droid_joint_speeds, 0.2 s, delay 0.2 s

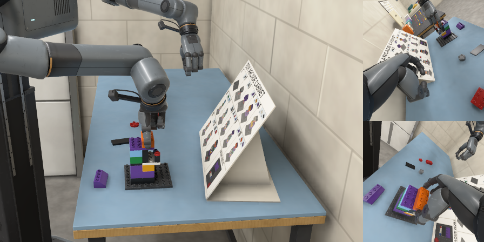R joints 50 51 -66 103 98 -61 -62, 471 -66 128, 1 -2 -100, -37 93 -2, 40, tips 16 12 119, 28 91 124, 6 45 64, -14 43 56. L joints -24 70 7 129 83 -55 -29, 417 330 192, 1 1 -100, -64 77 0, 7, tips 17 -30 107, 25 -63 108, 6 -44 75, -13 -40 67. Torso joints 794. Base. Camera 953 -978 617, -36 85 -39, 92 40 2

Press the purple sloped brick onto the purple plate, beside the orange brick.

[-0.03, 0.53, -0.05, 0.65, -0.43, 0.65, 1.36, 0.41, 0.000, 0.000, 0.000, 0.000, 0.000, 0.000, 0.000, 0.000, 0.014, 0.001, -0.008, 0.021, 0.00, 0.00, 0.00, 0.00, 0.00, 0.00, 0.00, 0.92, 0.000, 0.000, 0.000, 0.000, 0.000, 0.000, 0.000, 0.000, 0.000, 0.000, 0.000, 0.000, -0.001, 0.000, 0.000, 0.00]
